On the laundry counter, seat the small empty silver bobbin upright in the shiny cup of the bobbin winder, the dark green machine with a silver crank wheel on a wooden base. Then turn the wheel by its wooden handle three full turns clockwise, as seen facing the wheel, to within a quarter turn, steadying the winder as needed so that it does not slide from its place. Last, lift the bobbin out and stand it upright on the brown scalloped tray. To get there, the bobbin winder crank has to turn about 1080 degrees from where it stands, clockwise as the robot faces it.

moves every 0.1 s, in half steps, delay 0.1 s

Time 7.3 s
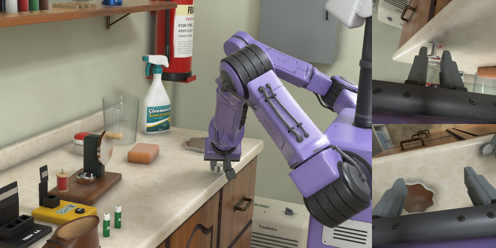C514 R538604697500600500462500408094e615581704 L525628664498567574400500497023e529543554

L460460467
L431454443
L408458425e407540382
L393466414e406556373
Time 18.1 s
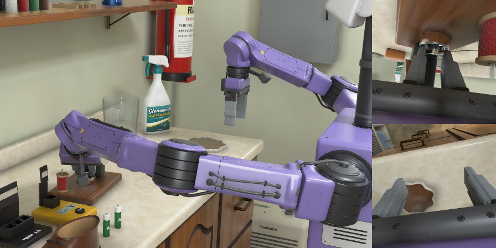C514 R538604697500600500462500408094e615581704 L439622625498567574400500498027e498583524

L500500500500500500507
hold
hold
L501496494
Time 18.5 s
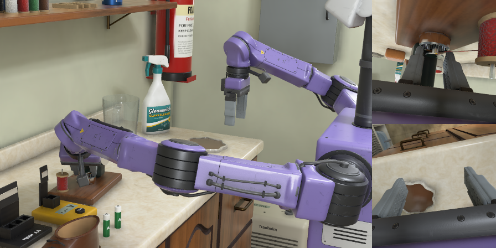C514 R538604697500600500462500408094e615581704 L439622625498567574400500498034e498583524

L502488489
L500478476
L499470464
L501458453499494498500
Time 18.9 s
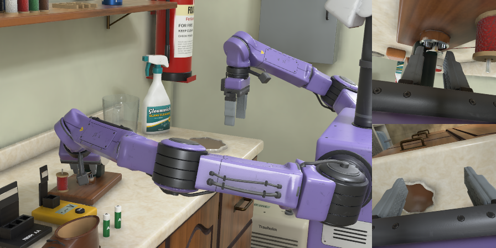C514 R538604697500600500462500408094e615581704 L439619622498567574400500498034e498581521

L505442445496484498500e508462438
L514432451495472496500e517446430
L524432468494460495500e522434441
L534444486494454495500
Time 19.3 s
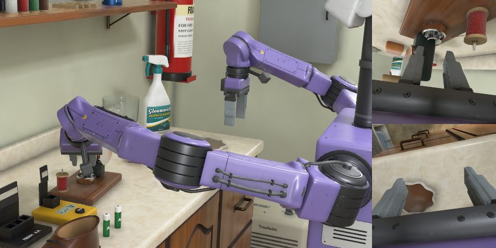C514 R538604697500600500462500408094e615581704 L440610614490568572401501485034e500574510

L541454503493452493500
L545464515491452494500
L545466519491450494500
L547468521491450494500
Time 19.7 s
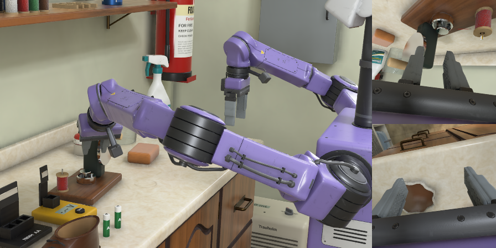C514 R538604697500600500462500408094e615581704 L447603615474572564409503459034e505560509

L544466521493450493500
L540466518493450493500
L535464519493450493500e554426560
L530464523493450493500e554436567
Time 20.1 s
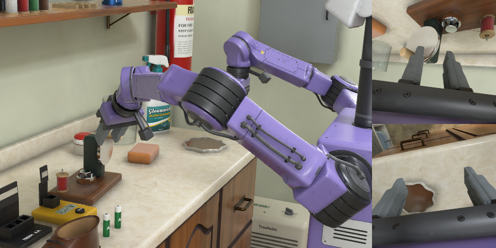C514 R538604697500600500462500408094e615581704 L454597619459576550426504433034e514546516

L527466525493450493500e553446575
L525472529491450494500e551456584
L523480530491450494500e550468589
L520488532491450494500e545482595
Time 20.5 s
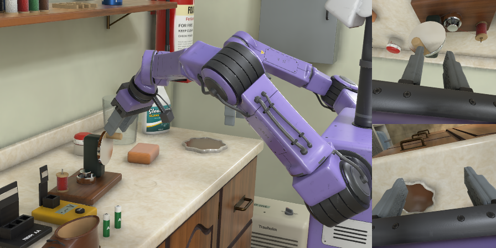C514 R538604697500600500462500408094e615581704 L458593623451580536444503417034e522538529

L517496535491450494500e540496599
L512502535494454495500
L510508532495462496500
L509508523496472498500
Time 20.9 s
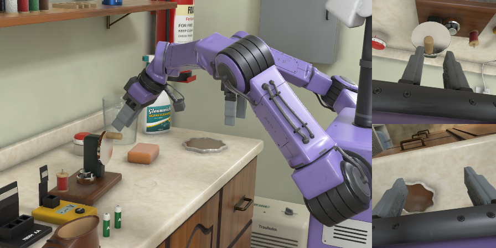C514 R538604697500600500462500408094e615581704 L460593629446583517470501405034e528538544

L506504513
hold
L500500500
hold
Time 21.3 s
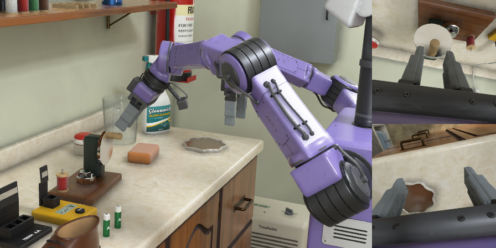C514 R538604697500600500462500408094e615581704 L461593630446583514475500403034e529539548

hold
L491516504
L480530507
L471544508
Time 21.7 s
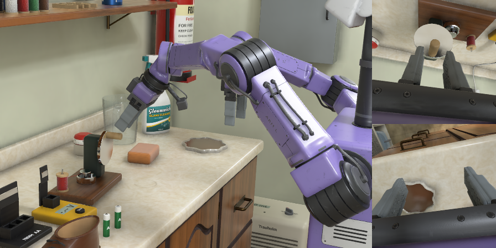C514 R538604697500600500462500408094e615581704 L460595631446583514475500403034e528540549

L469546507
L476534504
L487518502
hold
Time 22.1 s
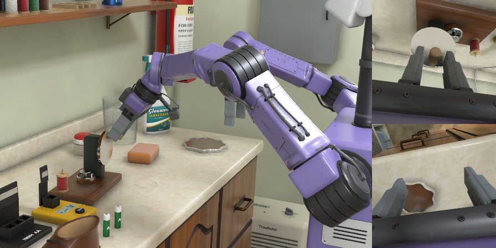C514 R538604697500600500462500408094e615581704 L455601632446583514475500403034e526544551

hold
hold
hold
L500500500500500500483
hold
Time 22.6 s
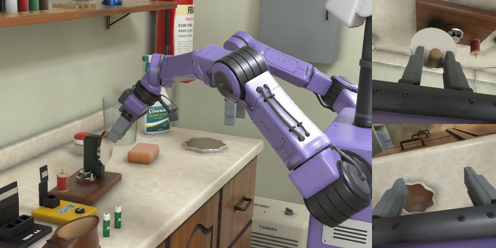C514 R538604697500600500462500408094e615581704 L455601632446583514474500403034e526544551

hold
hold
L502502510
L509510530
L512526545
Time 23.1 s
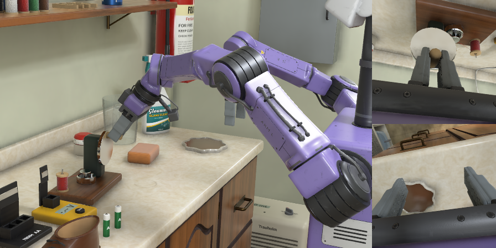C514 R538604697500600500462500408094e615581704 L455601632446583514475500403018e526545553

L514546551
L511566541
L507578524e489532522
L502580503e486524508
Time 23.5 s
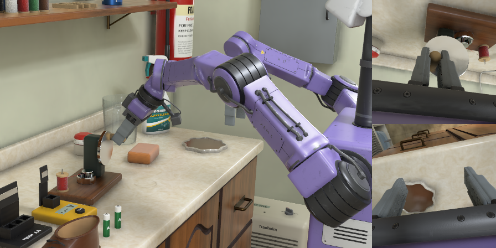C514 R538604697500600500462500408094e615581704 L457608639445583514475499403018e526550559

L496580483e485514496
L490568465
L487554450
L485530440
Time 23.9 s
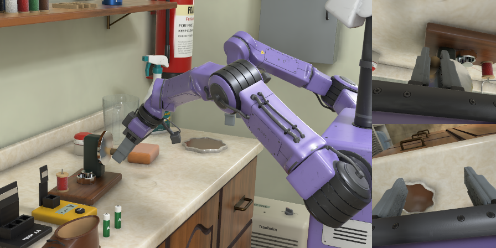C514 R538604697500600500462500408094e615581704 L457621636445583514474500403018e524551558

L483504434
L483476434
L485452440
L489434456
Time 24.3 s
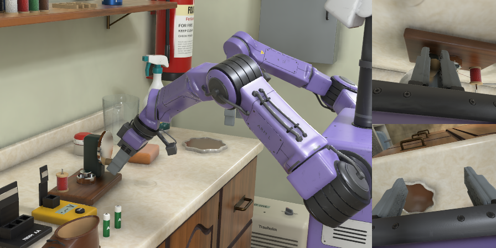C514 R538604697500600500462500408094e615581704 L454621628446583514474500403018e524546551

L493422476
L499418498e504484478
L504418517
L509430538
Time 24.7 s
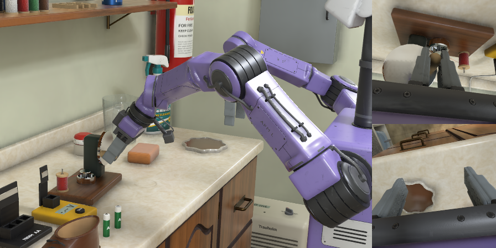C514 R537604697500600500462500408094e615581704 L453608623446583514475499403018e525542546

L513446554
L518470563
L519498569
R498502501 L517524566
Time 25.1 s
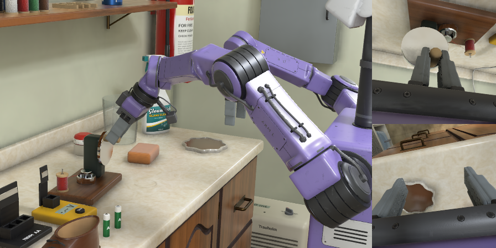C514 R538603697500600500462500408094e615581704 L455601630446583514475499403018e526544552

L514546558
L511564544
L507576524
R500500500 L501582504e489520508
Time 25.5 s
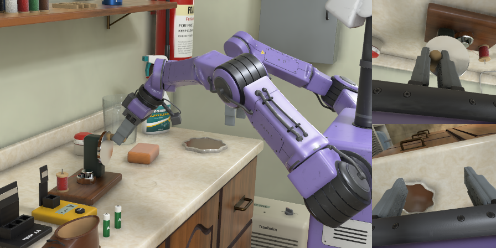C514 R538604697500600500462500408094e615581704 L457608639446583514475499403018e527550559

L497580485
L491570467
L488554452
L489536454
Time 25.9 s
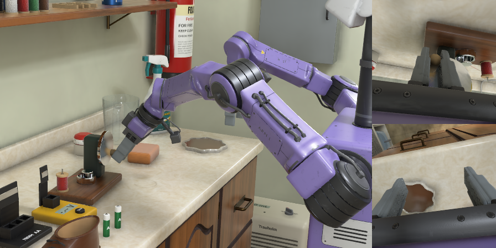C514 R538604697500600500462500408094e615581704 L457620637445582514475499403018e525550558

L491518467500500497500
hold
hold
hold
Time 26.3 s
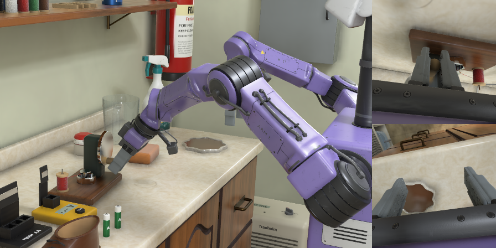C514 R538604697500600500462500408094e615581704 L455623632446583514474500403018e524549555

hold
L495494479
L488484459
L486464449
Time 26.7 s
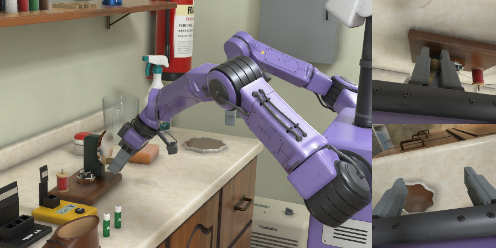C514 R538604697500600500462500408094e615581704 L455623631446583514474500403018e524548554

L487442450
L490426465e503472459
L497418485e504478468
L503418508
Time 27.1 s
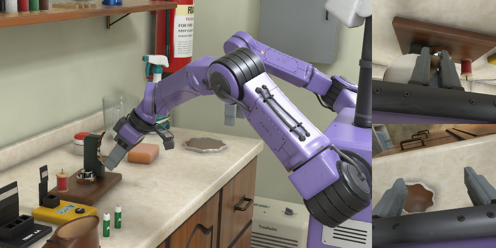C514 R538604697500600500462500408094e615581704 L453615623446583514475500403018e524543547

R500500500 L507424527
L512438545
L515456560
L518482568
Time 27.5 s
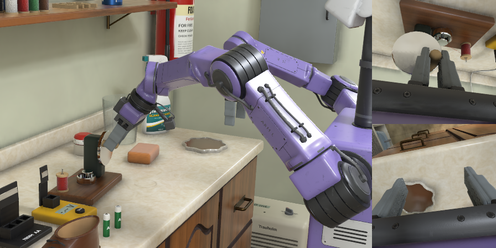C514 R538604697500600500462500408094e615581704 L454603626446583514475500403018e526543549

L518508571
L516536562
L514556551
L509572533
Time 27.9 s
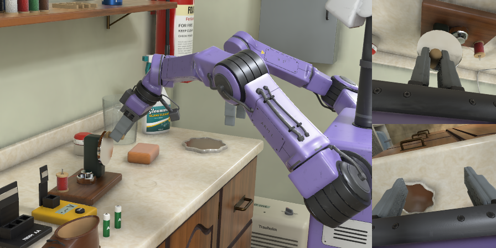C514 R538604697500600500462500408094e615581704 L457605638446583514475500403018e527548557

L503582515e491526519
R500500500 L498582494e487516502
L494576475
L490560458
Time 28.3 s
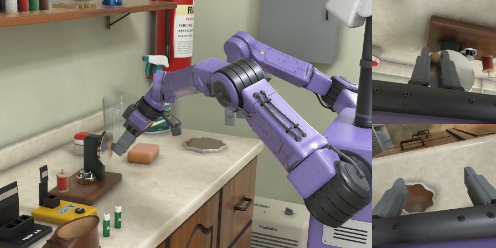C514 R538604697500600500462500408094e615581704 L457616639446583514475500403018e525551559

L488544448
L485518440
L484494435
R499498498 L485466440
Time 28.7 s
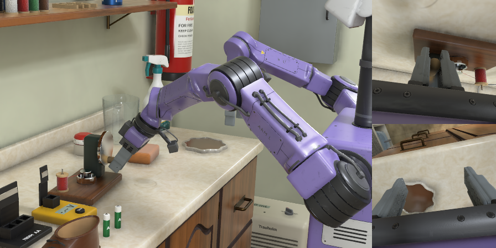C514 R538604697500600500462500408094e615581704 L455623631446583514474500403018e524548554

L487444450e500466451
L491428467e500472458
L495418486e504478471
L501416509e509486489
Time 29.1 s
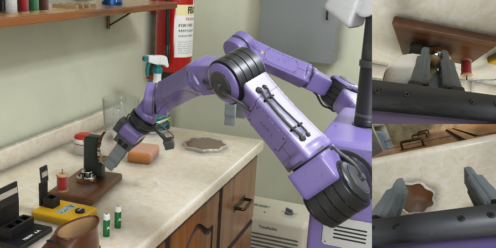C514 R537604697500600500462500408094e615581704 L453615623446583514474500403018e524543547

L508422529e512496506
L513438547
L516458557
L513478547
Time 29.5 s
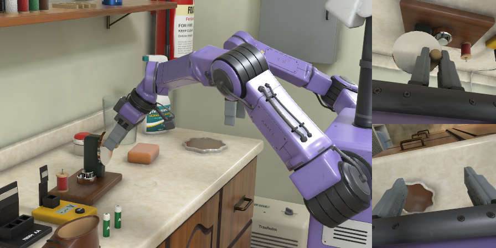C514 R538603697500600500462500408094e615581704 L454603626446583514475499403018e526543549

hold
hold
L501500504
hold
